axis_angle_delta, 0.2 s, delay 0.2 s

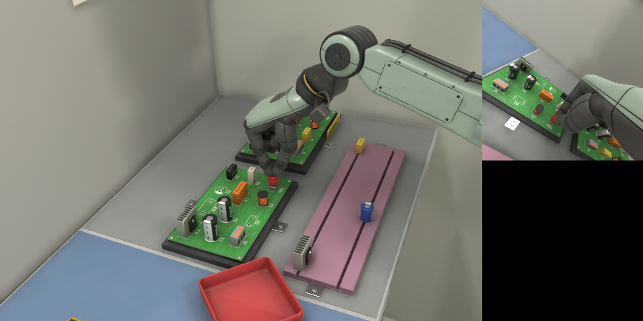R 571 -43 66, 1 0 -100, 100 5 1, 0, tips 19 47 148, 23 61 150, 8 52 87, -14 48 77. Base. Camera 217 639 603, 43 -71 -56, -87 -48 -7

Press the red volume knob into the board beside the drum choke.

position: -0.2 0.1 -1.3; rotation: 0.03 1.00 0.08 0.8; gripper: 0.0; thumb: 0.2 1.9 -0.6; index: 0.2 -1.8 -0.7; middle: 0.0 0.0 -0.6; ring: 0.0 0.0 -0.5
base: 0.0 0.0 0.0
